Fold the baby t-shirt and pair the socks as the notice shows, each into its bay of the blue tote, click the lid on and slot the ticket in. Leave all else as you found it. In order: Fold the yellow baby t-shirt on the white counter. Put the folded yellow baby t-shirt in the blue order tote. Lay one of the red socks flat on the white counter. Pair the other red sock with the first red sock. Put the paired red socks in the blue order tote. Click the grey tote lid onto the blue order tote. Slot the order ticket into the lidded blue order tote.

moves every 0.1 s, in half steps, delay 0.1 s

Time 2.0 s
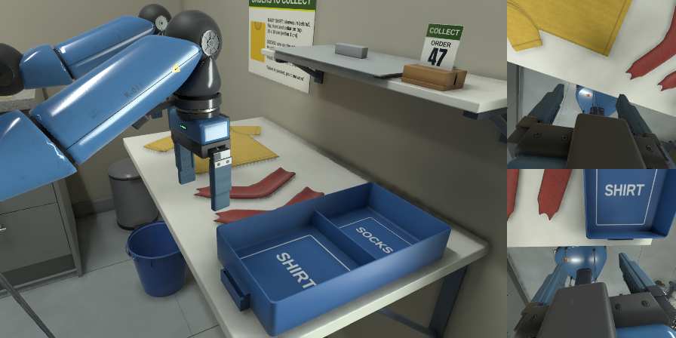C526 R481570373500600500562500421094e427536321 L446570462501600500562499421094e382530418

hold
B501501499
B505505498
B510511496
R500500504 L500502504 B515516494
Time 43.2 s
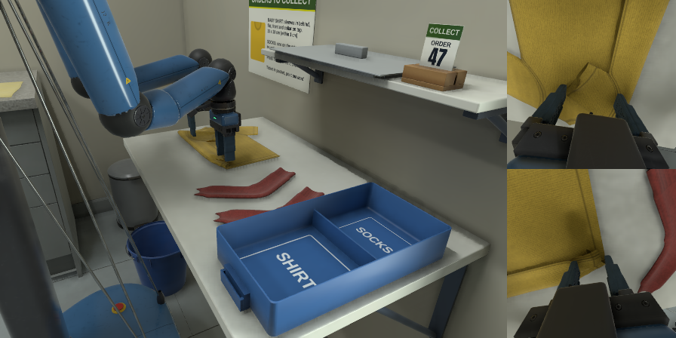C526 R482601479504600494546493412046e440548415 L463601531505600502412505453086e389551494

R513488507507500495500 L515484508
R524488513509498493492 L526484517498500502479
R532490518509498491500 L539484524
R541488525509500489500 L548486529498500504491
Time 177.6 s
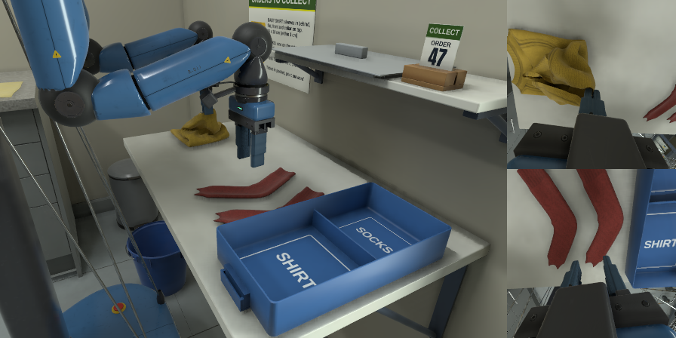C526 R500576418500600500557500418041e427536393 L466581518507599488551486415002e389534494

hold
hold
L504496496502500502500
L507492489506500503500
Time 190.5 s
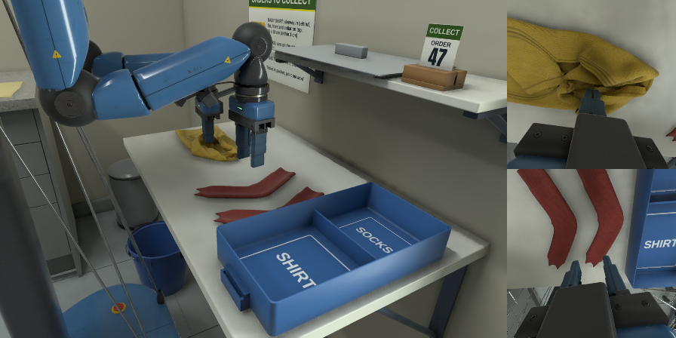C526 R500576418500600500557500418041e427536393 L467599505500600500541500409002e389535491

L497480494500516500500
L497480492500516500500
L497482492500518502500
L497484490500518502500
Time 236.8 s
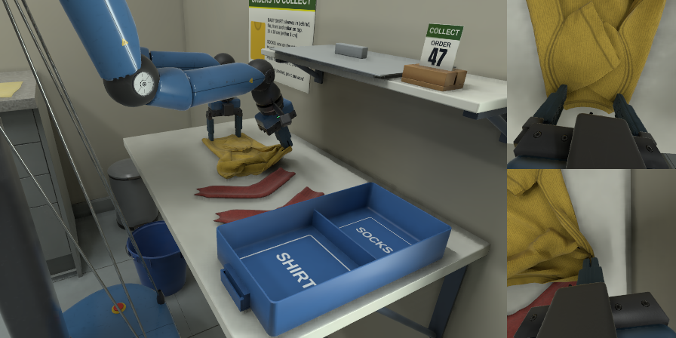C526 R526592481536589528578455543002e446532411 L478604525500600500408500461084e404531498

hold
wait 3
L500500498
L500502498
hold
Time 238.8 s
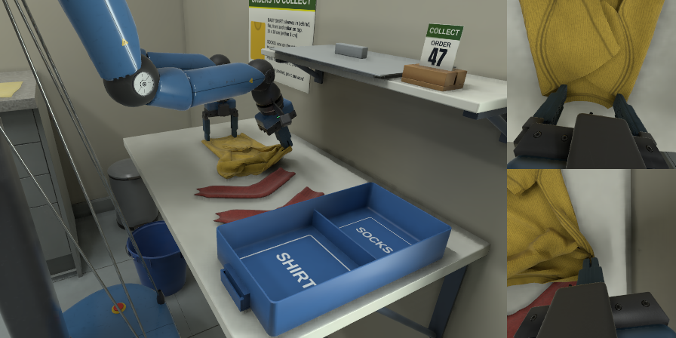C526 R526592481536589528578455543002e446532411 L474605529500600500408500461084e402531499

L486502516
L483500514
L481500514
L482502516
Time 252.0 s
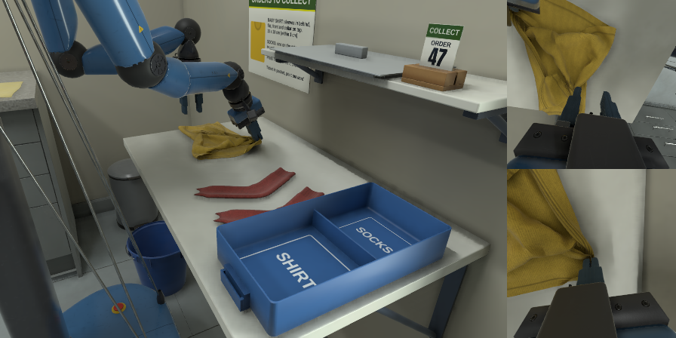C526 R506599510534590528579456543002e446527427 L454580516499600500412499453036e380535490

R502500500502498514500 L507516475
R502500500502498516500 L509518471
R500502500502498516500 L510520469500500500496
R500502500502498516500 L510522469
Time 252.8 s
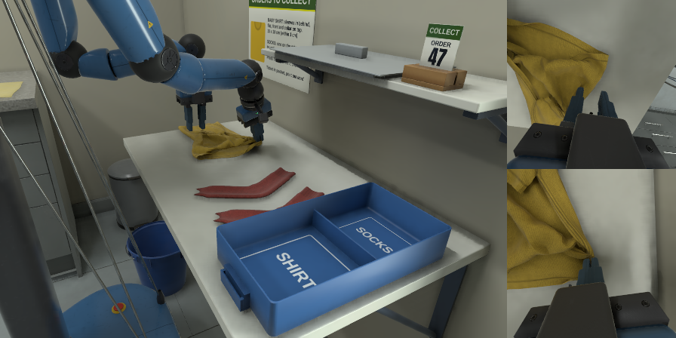C526 R506599510513594533586473544002e452525428 L458589502499600500412500453028e380535489

R500500500500500504500 L516528468
L514528468
L513526470500502498500
L511524475
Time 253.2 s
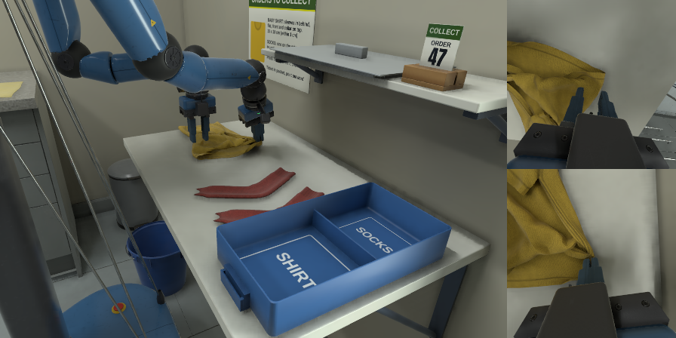C526 R506599510510594533586475544002e454524429 L462595495499600500412500453028e382535489

L510520479
L507510487
hold
hold
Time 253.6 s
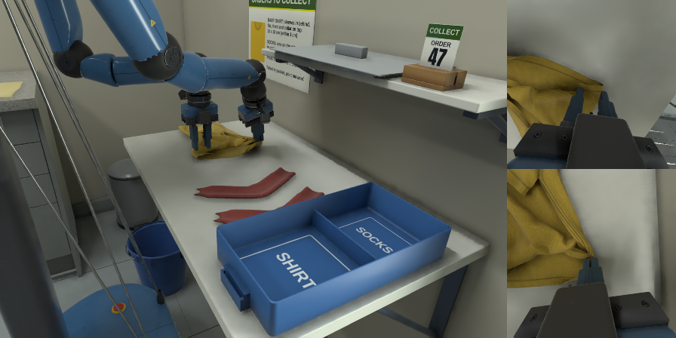C526 R506599510510594533586475544002e454524429 L463599491500600500412500453028e384535489

hold
L500506498
L500512498
L500514500
L500516500
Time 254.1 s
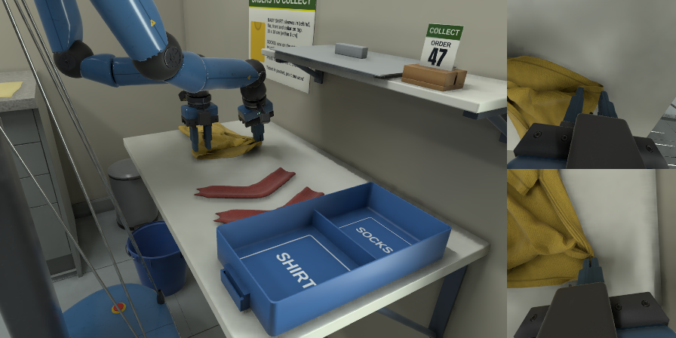C526 R506599510510594533586475544002e454524429 L463600491500600500412500453028e384535489

L502518500
L500518500
L500516500
L500512500
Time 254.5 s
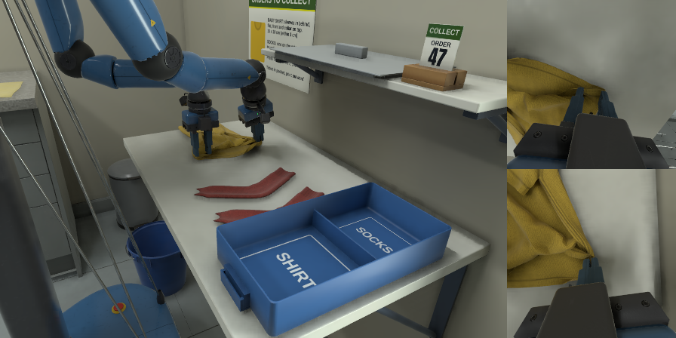C526 R506599510510594533586475544002e454524429 L464604491500600500412500453028e384535489

L500506498
hold
L500500500
hold
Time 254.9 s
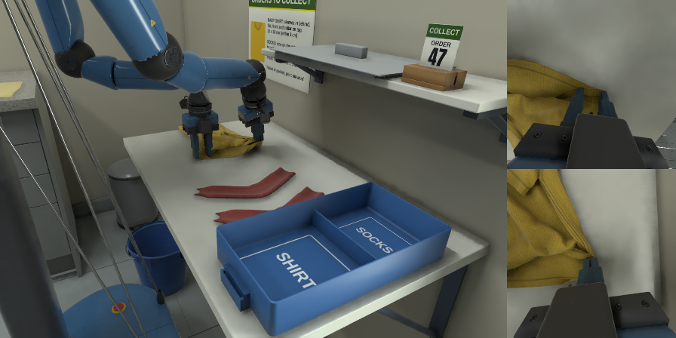C526 R506599510510594533586475544002e454524429 L464606491500600500412500453028e385535489

hold
L500502500
hold
L500502500
hold
L500502500
hold
L500504500
L500504500500500500496
L500502500
hold
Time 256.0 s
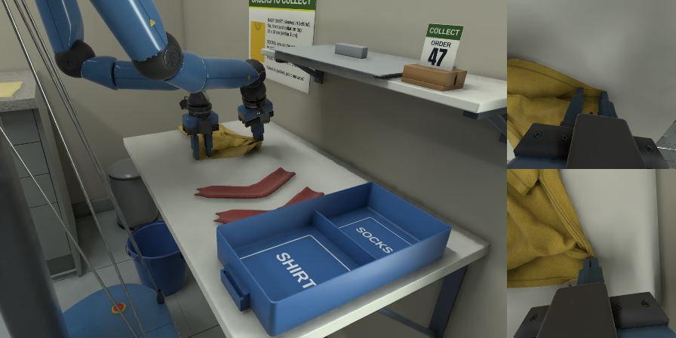C526 R506599510510594533586475544002e454524429 L464606491500600500412501453028e385535489

hold
hold
L498504500
L498504500500500500497
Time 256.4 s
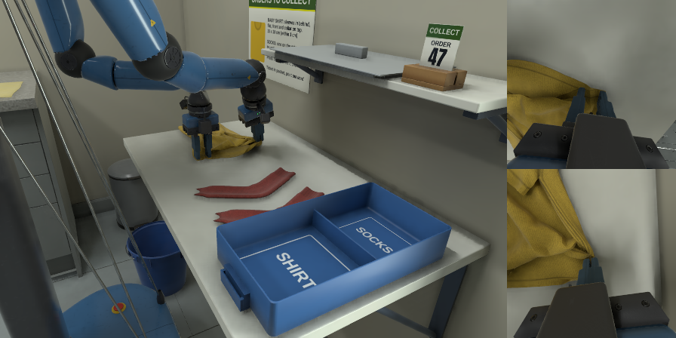C526 R506599510510594533586475544002e454524429 L464606491500600500412501453024e385535489

L500504500500500500497
L500504500500500502496
L500504502
L502504502498500500492
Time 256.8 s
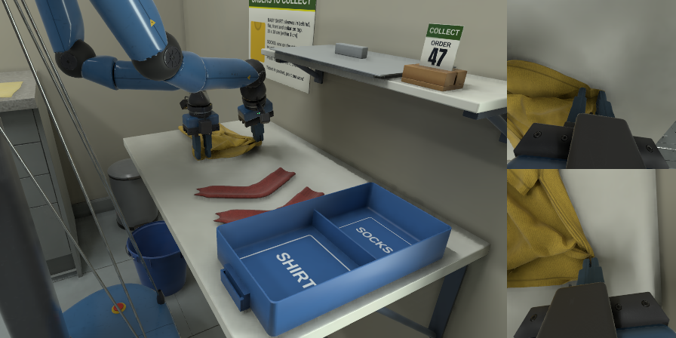C526 R506599510510594533586475544002e454524429 L464606491500600501412501453021e385535489

hold
L500504502500500500494
L500504502
L500504500500500502497
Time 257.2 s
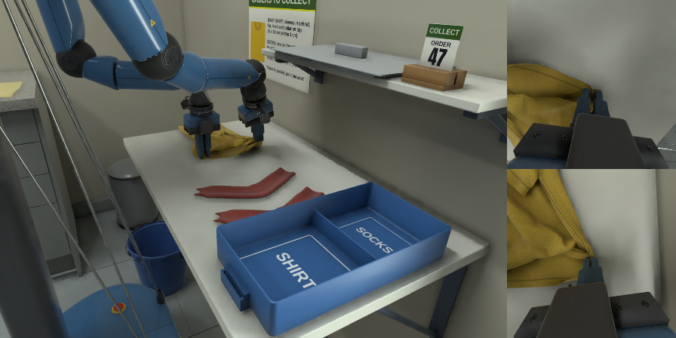C526 R506599510510594533586475544002e454524429 L465606492501600500412501453010e385535489

L500504502
L500506502500500500497
hold
L500504502
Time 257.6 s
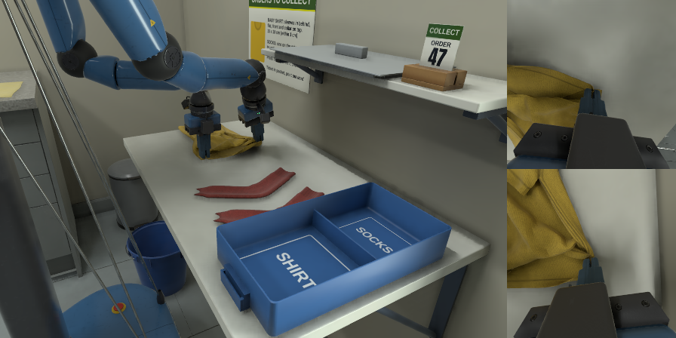C526 R506599510510594533586475544002e454524429 L465606492501600501412501453003e386535489

hold
hold
hold
L500504500
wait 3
R502500498500508502500 L500500500
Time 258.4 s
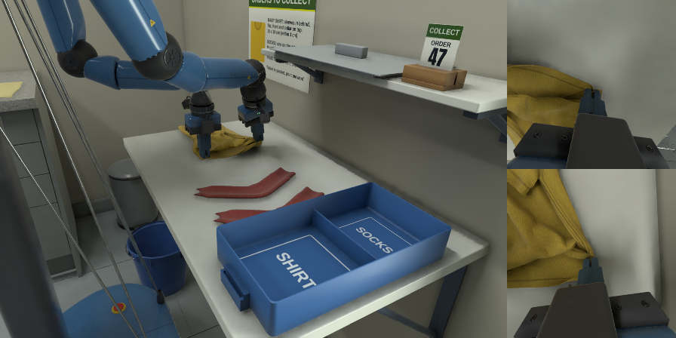C526 R506599510510594533586475544002e454524429 L465606492501600501412501453003e386535489

R502500496501514506500 L498496500
R500500496501518506500 L498492500
R500500496501520506500 L498488498
R500502496501522508500 L498486498
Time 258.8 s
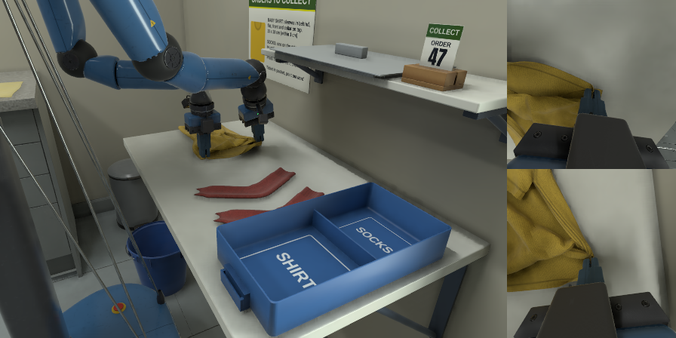C526 R506599510510594533591478536002e454524429 L465605492501600500412501453003e386535489

R501502494501522510500 L496488498
R501502494503524510500 L496492496
R499502494503526510500 L498496496
R499502494501528510500 L498498496500502500500
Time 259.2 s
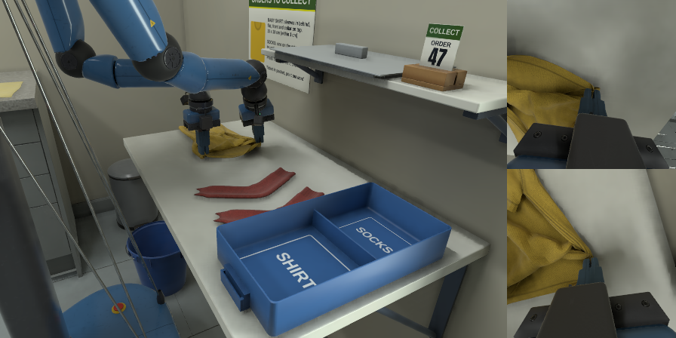C526 R506599509510594532597483520002e454524428 L465603492500600500412501453003e385535489

R501500494501528510500 L496498496500504500500
R501500494501528510500 L496498496500504500500
R501502494501530510500 L496498496500504502500
R501502494501530510500 L495498494
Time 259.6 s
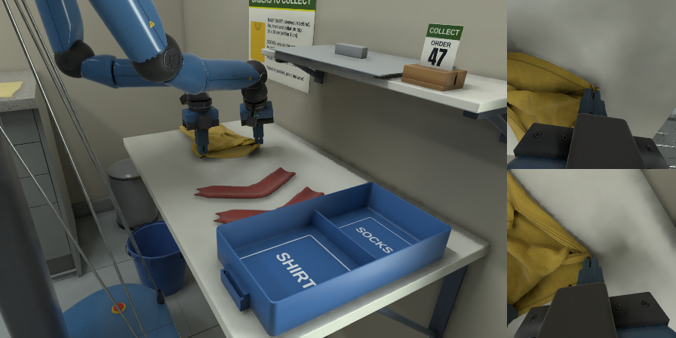C526 R506600507509595531600491499002e454524428 L464602491500600500411501455003e384535489

R501502492503530512500 L495498494500504500500
R501502492503530512500 L493500495
R501500494501530510500 L493500495498504500500
R502500496501530510500 L493498495
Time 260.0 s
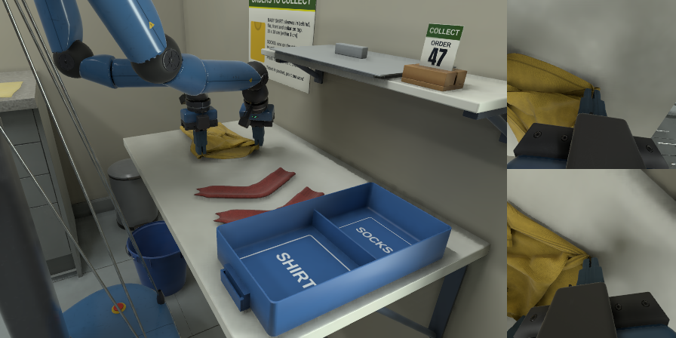C526 R507600506508595531597499476002e454525427 L463602490500600501410500457003e383535488

R502500496503530510500 L493498495500504500500
R501502494503530510500 L493500493
R501502492501528510500 L491500493500504500500
R501502494501526510500 L491500495
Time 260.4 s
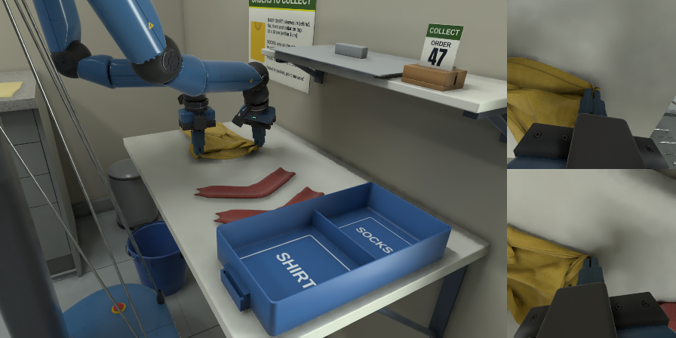C526 R507601505508595531589507454002e454525426 L461602489500600500408500460003e382535488

R499500494501526510500 L493500495500502500500
R499500494501526510500 L493498493500502500500
R499502494501524510500 L493498493500504500500
R502502496503522508500 L493500495
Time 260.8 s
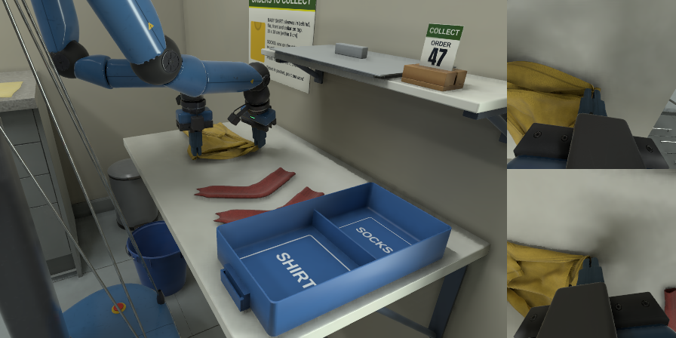C526 R507601503507595530577514438002e454525426 L460602487500600500408500462003e380535488

R502500496503520506500 L493500495500502500500
R500500496501518506500 L493500495
R500502496501516506500 L496500496500502500500
R500500498500510504500 L498500498
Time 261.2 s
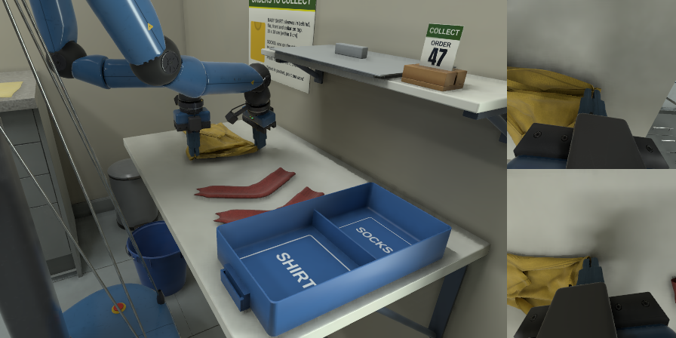C526 R507601502507595530566519427002e454525425 L458602486500600500407500463003e379536488

R500500498
hold
hold
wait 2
R495502494 L494500497500502500500
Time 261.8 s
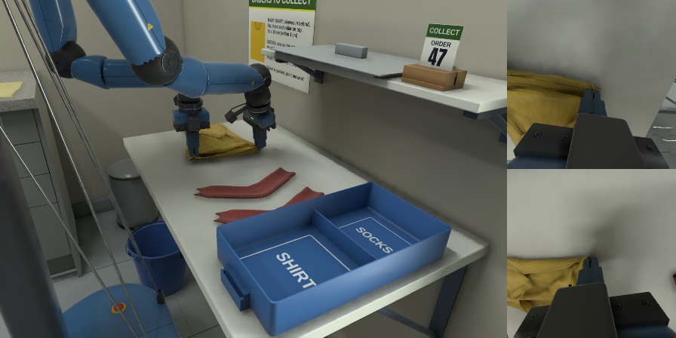C526 R507601502506595530562520424002e454525425 L458602486500600500407500464003e379536488

R491506489 L487502495500504500500
R490506487 L483502496500504500500
R493504491 L485502496500504500500
R493504491 L487502495500504500500
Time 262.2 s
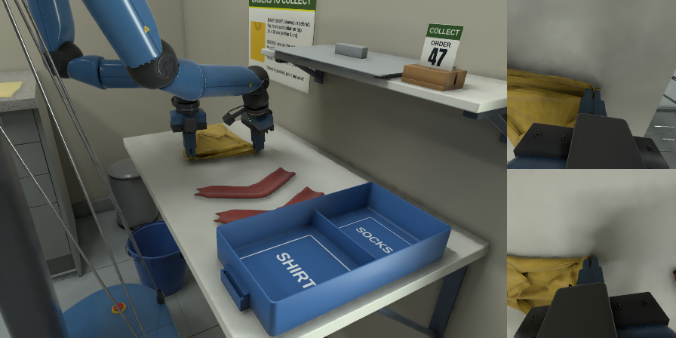C526 R506603500506595530562520424002e452527423 L455602485500600500406500466003e377536488

R493506491 L488502497500504500500
R495504493 L490502497500504500500
R495504493 L490502497500504500500
R495504493 L492502497500504500500
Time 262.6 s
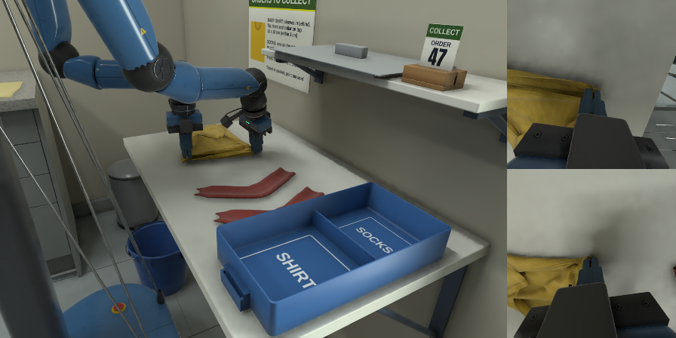C526 R504604498506595530562520424002e451528422 L453603484500600500405500469003e374536488

R497504494500500500514 L494502499498504500500
R500502496500500500508 L496500498498504500500
R500502496500500500509 L498500498500504500500
hold
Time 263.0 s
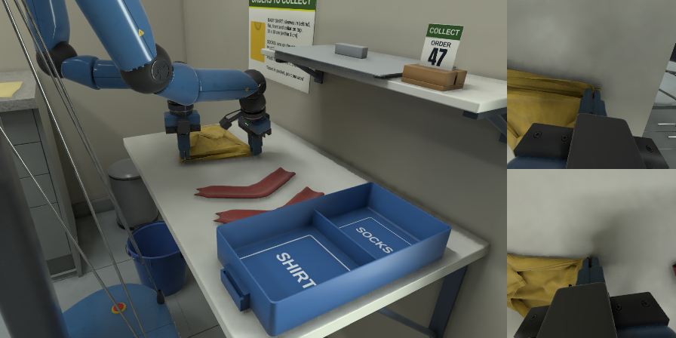C526 R504604497506595530562520424010e450528421 L452603484500600499404500472003e373536488

R500500498500500500496
R502498498
R502498496
hold
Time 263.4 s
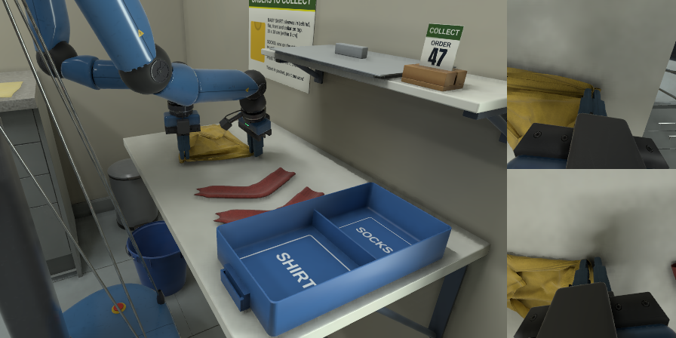C526 R504604496506595530562520424012e450528420 L452603484500600500404500472003e373536488

R502500496500500500503
R505500493
R507498489
R509496487
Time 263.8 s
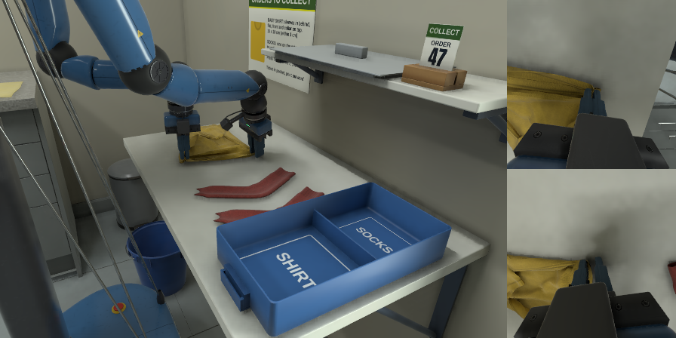C526 R505605495506595530562520424015e450529420 L452603484500600500404500472003e373536488

R510496483500500500503 L498500500
R512496481
R512494481
R512494481 L498498498
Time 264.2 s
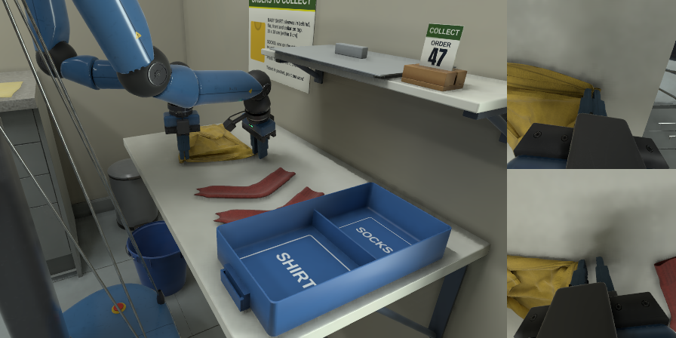C526 R507604492506595530562520424018e450529418 L452604484500600500404500472003e373536489

R512492483500500500504 L496500498
R511488487
R511484487500500500503 L496500500
R511480487 L496500498
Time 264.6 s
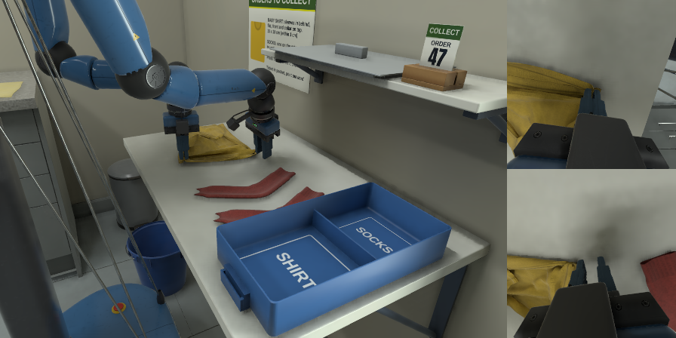C526 R510601488506595530562520424025e450530416 L451604484500600500404500472003e372535489

R511474489500500500503 L496500498
R511470489 L496500498
R511470491 L496500498
R506480495
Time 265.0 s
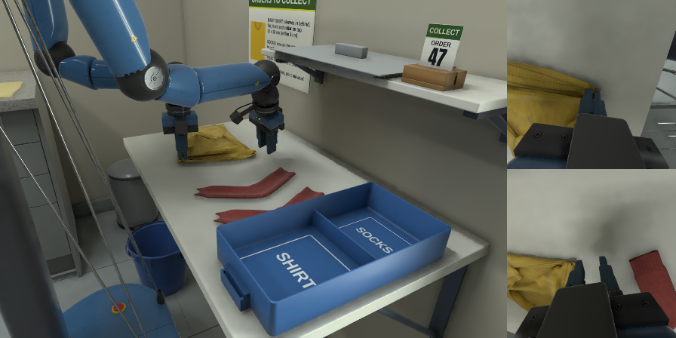C526 R512596485506595530562520424028e450530414 L450604484500600500404500472003e371535489

hold
hold
hold
R491500509496504498500
R482500516492508499500
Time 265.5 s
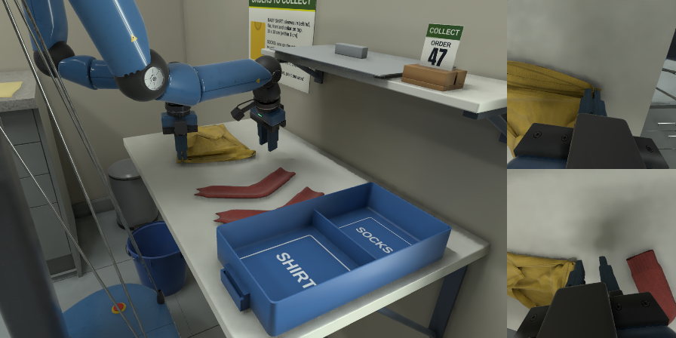C526 R513594485506595530562520424028e450530414 L450604484500600500404500472003e371535489

R476502521492510499500
R474504523490510497503
R474504523488512497500
R476504521488514497500
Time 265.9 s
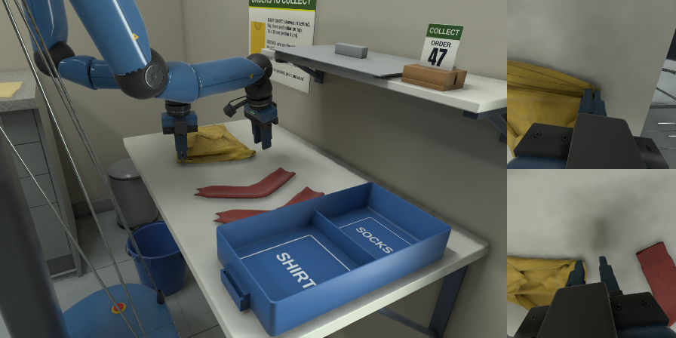C526 R508595489509597523557514419028e449530417 L450604484500600500404500472003e371535489

R482508518488514497500
R485510514488514497500
R491514511488512499500
R493518507490510503500
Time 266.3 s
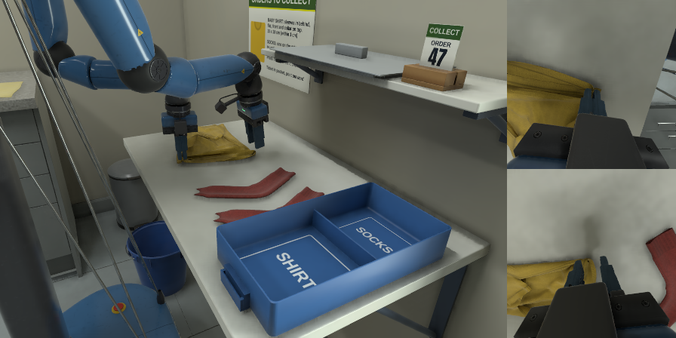C526 R504596493513598513548505412031e449528422 L450604484500600500404500472003e371535489

R496522504494508505500
R498522502494506505500
R500518500
R500516500
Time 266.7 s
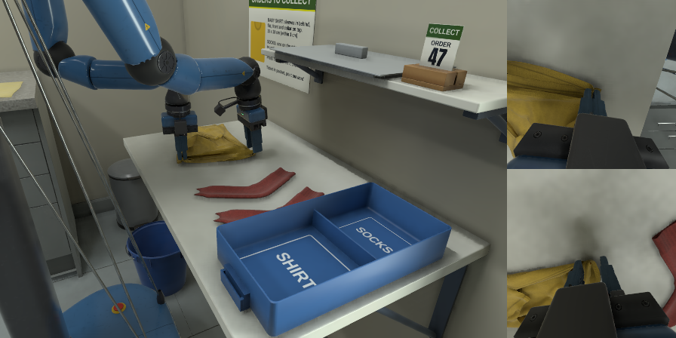C526 R503601494511599506542500409031e451525427 L450604484500600500404500472003e371535489

R500514500
R500512500
R500510500
R500508500
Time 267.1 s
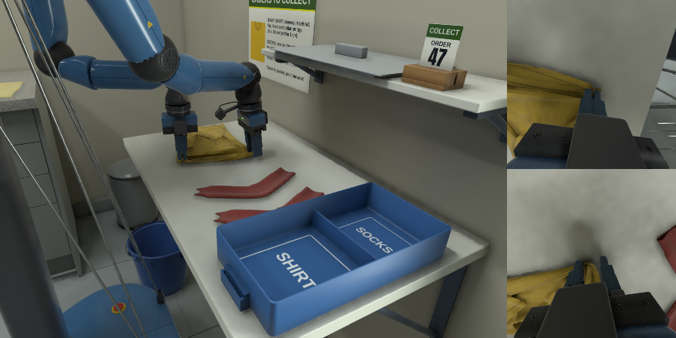C526 R503604494511599505542500409031e452525429 L450604484500600500404500472003e371535489

R500504500
hold
hold
hold
R498500498
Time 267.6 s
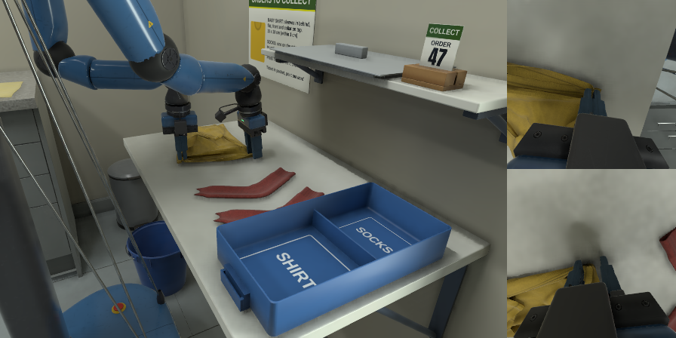C526 R503606494511599505542500409031e452524429 L450604484500600500404500472003e371535489

R496500498500500500495
R496502498
R496500498
hold
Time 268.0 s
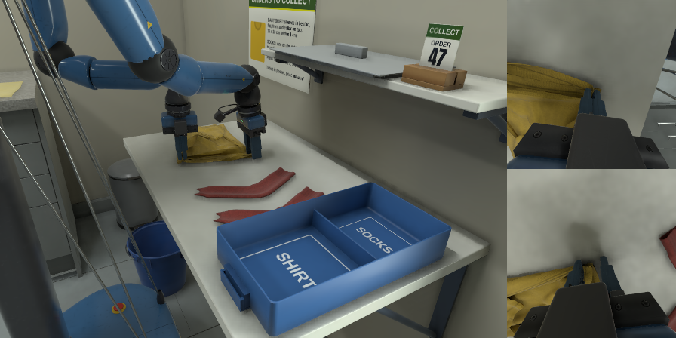C526 R502606494511599506542500409030e452525428 L450604484500600500404500472003e371535489

hold
R500500500500500500495
hold
R500500500500500500494
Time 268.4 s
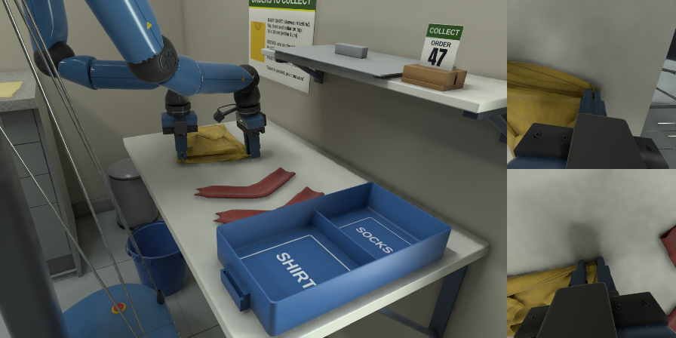C526 R502606494511599506542500409021e451525428 L450604484500600500404500472003e371535489

hold
hold
hold
R500500500500500500495
hold
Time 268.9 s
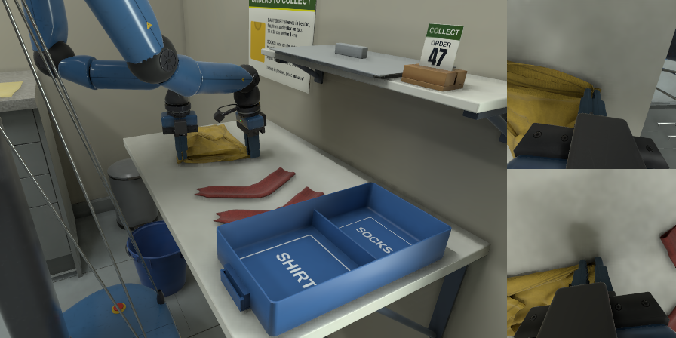C526 R502606494511599506542501409011e451525428 L450604484500600500404500472003e371535489

R500500500500500500497
hold
R500500500500500500495
hold
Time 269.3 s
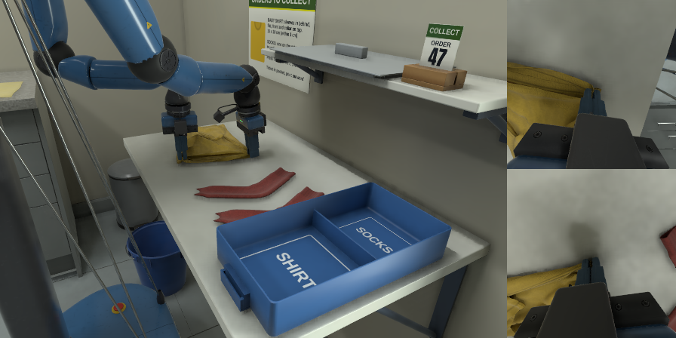C526 R502606494511599506542501409004e451525428 L450604483500600500404500472003e371535489

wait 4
R500498500502502498500 L498496500
R500494500502504498500 L498492500500502500500
R498492498502504498500 L498490500
R498490498504506496500 L496488498500502500500
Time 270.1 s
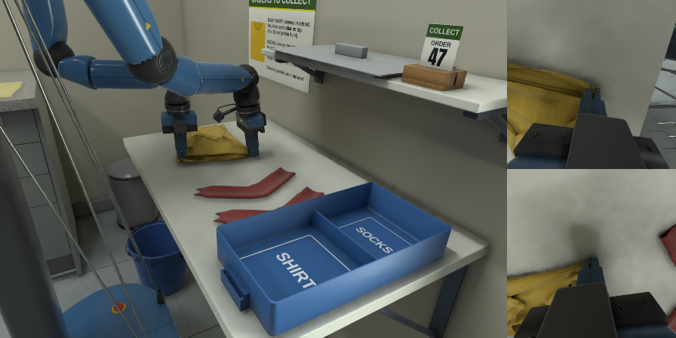C526 R502605494512599506541501409003e451525427 L450603484500600500404500473003e371535489

R498490498504506496500 L496488498
R500488500504506496500 L496486498500502500500
R500486498506508495500 L498486500
R500486498505508493500 L496486500500502500500
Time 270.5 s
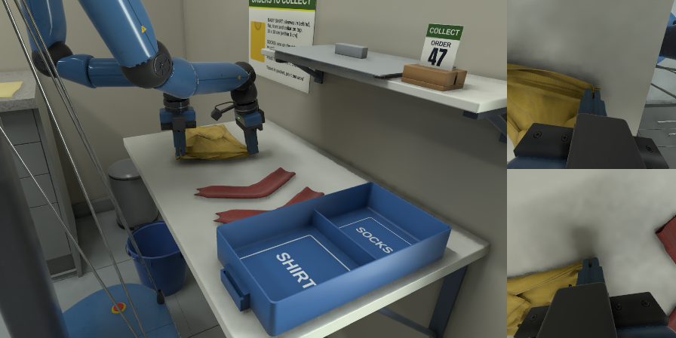C526 R502603494515599508537502407003e449527425 L449600483500600500403500474003e370535489

R500486500504506496500 L496486498500504500500
R500484500504506498500 L496484498
R500482500504506498500 L496484498500502502500
R500482500504506500500 L496484500500502502500
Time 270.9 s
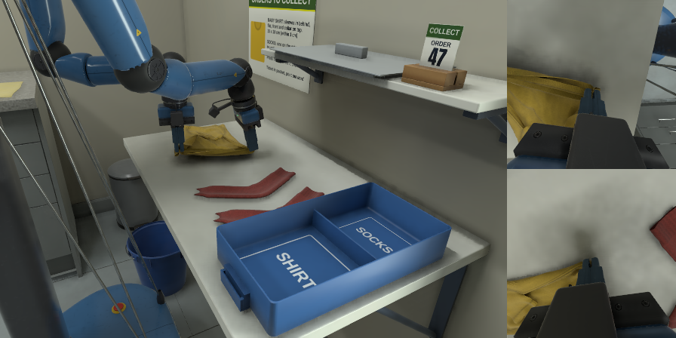C526 R502600494519598511532504405003e447528422 L448597483500600500403500476003e369535489

R502484502502506500500 L496486500500502500500
R502484500502506500500 L496486498500502500500
R500482500504504498500 L496486498
R500484500504504498500 L496486498500502500500
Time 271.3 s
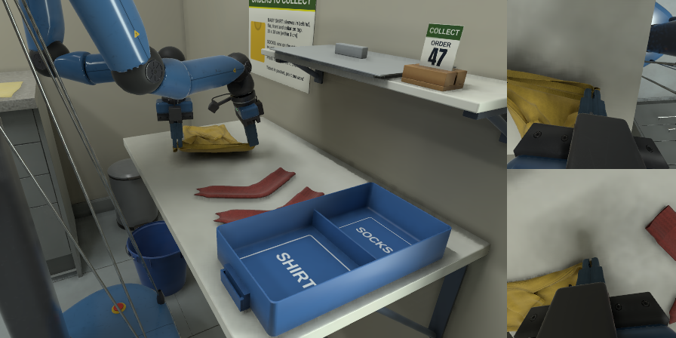C526 R502596494520597512528506404003e446529421 L448594483500600500403500477003e368535489

R500484502502504500500 L496488498
R502484502502504500500 L498488500500502500500
R502486500502504500500 L498490500
R502488500502504500500 L498492500500502500500
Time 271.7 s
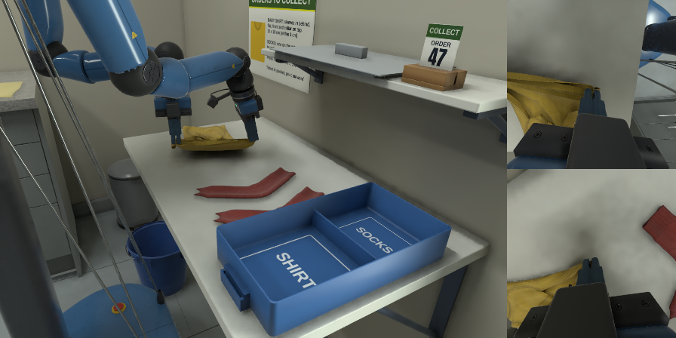C526 R502592494521597513525508404003e445530420 L447591483500600500402500478003e367535489

hold
hold
hold
hold
R497506492504486498500 L494506497500502500500
